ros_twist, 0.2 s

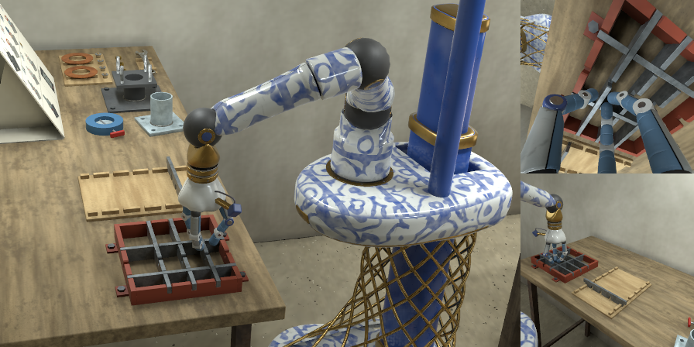R 529 168 897, -2 -4 -100, 99 -16 -1, 13, tips 0 -24 146, 9 4 147, -10 5 147. Base. Camera 1055 1457 1780, -40 -79 -46, -90 42 5

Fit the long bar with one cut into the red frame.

twist: {linear: {x: -0.004, y: -0.016, z: 0.091}, angular: {x: 0.00, y: 0.00, z: 0.00}}
gripper: {position: 0.024}
thumb: {thumb_x: 0.000, thumb_y: -0.019, thumb_z: 0.005}
index: {index_x: 0.030, index_y: 0.019, index_z: -0.003}
middle: {middle_x: -0.035, middle_y: 0.024, middle_z: 0.000}
cmd_vel: {linear: {x: 0.000, y: 0.000}, angular: {z: 0.00}}
